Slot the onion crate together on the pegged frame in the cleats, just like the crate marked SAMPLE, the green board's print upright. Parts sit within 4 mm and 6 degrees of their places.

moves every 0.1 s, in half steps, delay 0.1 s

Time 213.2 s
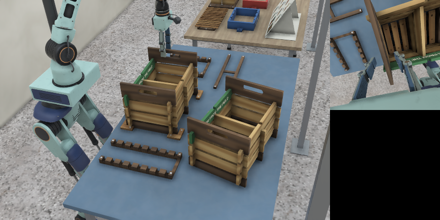C538 R484727662500600500465501406068e404621649

hold
R500498500
R500480500
R499458502
R495436502
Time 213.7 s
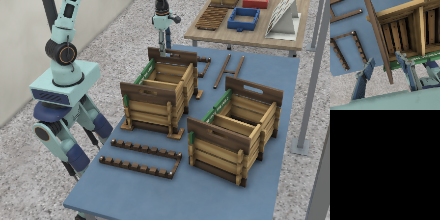C538 R484725662501600500465501406070e403621648

R489426503
R465432513
R439444523
R423462530
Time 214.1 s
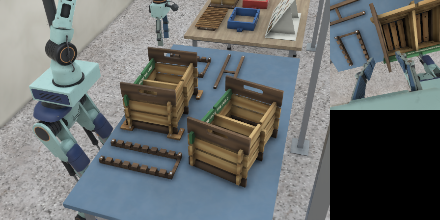C538 R481710663501600500465501406070e397617644

R421472531
R430480527
R445484520
R470492513
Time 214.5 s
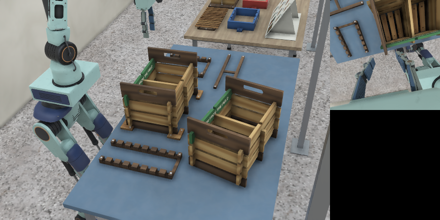C538 R464703669502600500465501406070e384612635

R491498504
hold
hold
hold
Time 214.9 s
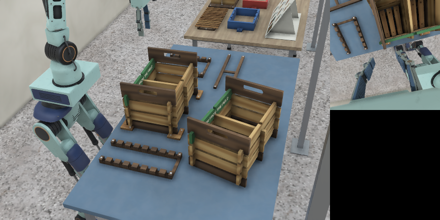C538 R460702671501600500465500406070e382612633

hold
hold
hold
hold
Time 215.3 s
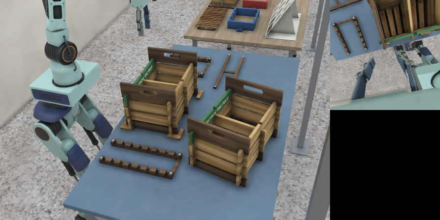C538 R460702671501600500465500406070e382612633

hold
hold
hold
hold
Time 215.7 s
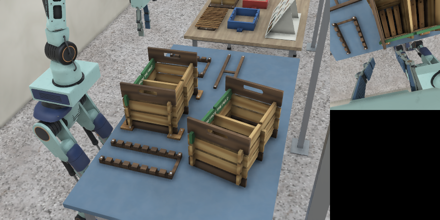C538 R460702671501600500465500406070e382612633

done
